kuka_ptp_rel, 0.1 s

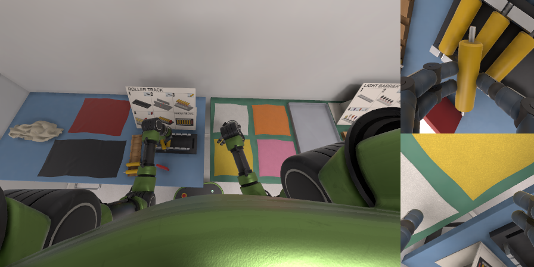R joints -7 -17 112 -28 -64 -123, 427 -212 927, 10 10 -99, -75 67 -1, 99, tips 0 -59 145, 12 58 147, -12 57 146. L joints -8 -2 96 19 -83 113, 450 174 895, -6 31 -95, 27 -91 -32, 18, tips 0 18 145, 12 -17 146, -12 -17 147. Torso joints 781. Base. Head -9 66. Camera 91 -9 1764, 40 -6 -91, -15 -99 0

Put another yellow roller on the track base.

R: GRIP(99.8)
L: PTP_REL {A1 -1.73, A2 0.80, A3 -1.01, A4 -0.19, A5 -0.82, A6 -1.88}
L: GRIP(3.3)
